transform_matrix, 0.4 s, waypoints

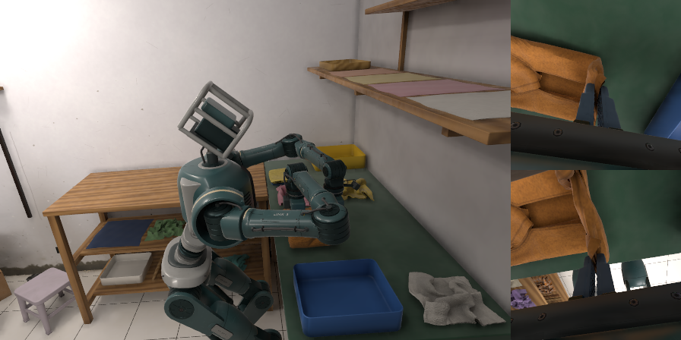R 301 -52 113, -1 7 -100, -8 -99 -7, 5. L 431 -61 111, 0 7 -100, -7 -99 -7, 7. Base. Camera 98 -1045 723, 7 93 -36, 99 -10 -7
right matrix: 0.997 -0.080 -0.009 0.301 -0.079 -0.994 0.072 -0.052 -0.015 -0.071 -0.997 0.113; gripper: 0.005
left matrix: 0.997 -0.075 0.002 0.431 -0.075 -0.995 0.069 -0.061 -0.003 -0.069 -0.998 0.111; gripper: 0.007
base: 0.000 0.000 0.000

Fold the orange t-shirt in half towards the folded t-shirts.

right matrix: 0.997 -0.080 -0.007 0.305 -0.079 -0.996 0.042 -0.016 -0.010 -0.042 -0.999 0.147; gripper: 0.000
left matrix: 0.997 -0.074 0.005 0.434 -0.074 -0.996 0.051 -0.027 0.001 -0.052 -0.999 0.145; gripper: 0.006
